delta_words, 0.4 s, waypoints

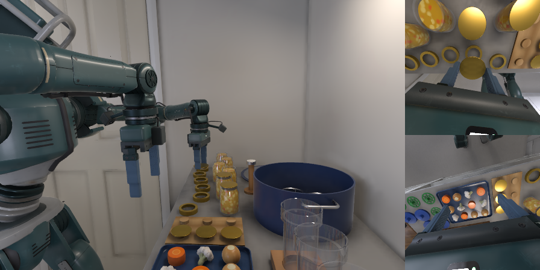R -127 172 481, 0 100 0, 11 0 99, 110. L -16 253 859, -1 100 -1, -33 -1 -94, 56. Base. Camera 392, -1 17 99, 100 4 0

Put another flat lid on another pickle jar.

R right 0 L right 45 up 19 away 154 ccw 24 close 9
